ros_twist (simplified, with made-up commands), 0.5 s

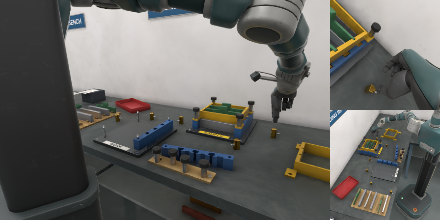R 26 -744 77, 2 -2 -100, 67 -74 3, 18, tips 15 23 124, 15 70 126, 6 44 74, -10 40 66, -21 39 59. Base. Camera -443 -66 347, 87 -40 -30, -43 -90 -3

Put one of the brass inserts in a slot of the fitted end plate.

twist: {linear: {x: -0.025, y: 0.026, z: -0.029}, angular: {x: 0.00, y: 0.01, z: 0.02}}
gripper: {position: 0.018}
thumb: {thumb_x: 0.000, thumb_y: 0.000, thumb_z: 0.000}
index: {index_x: 0.000, index_y: 0.000, index_z: 0.000}
middle: {middle_x: 0.000, middle_y: 0.000, middle_z: 0.000}
ring: {ring_x: 0.000, ring_y: 0.000, ring_z: 0.000}
little: {little_x: 0.000, little_y: 0.000, little_z: 0.000}
cmd_vel: {linear: {x: 0.000, y: 0.000}, angular: {z: 0.000}}
